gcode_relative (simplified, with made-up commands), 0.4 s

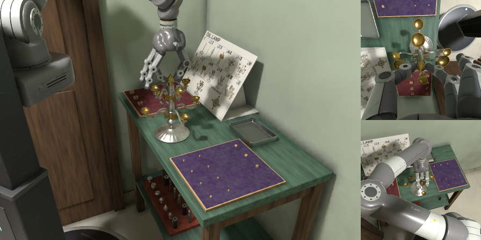R 441 -255 246, 0 -2 -100, -73 69 -1, 20, tips 0 -23 175, 30 94 177, 0 21 177, -30 99 175. Base. Camera -516 -772 712, 77 38 -51, 44 -90 -1

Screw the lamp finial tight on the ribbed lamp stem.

G91 G1 X0.0 Y0.0 Z0.0 A0.0 B0.0 C0.0 S24.5
M100 (thumb) 0.0 -28.2 11.3
M100 (middle) 0.0 41.5 20.6
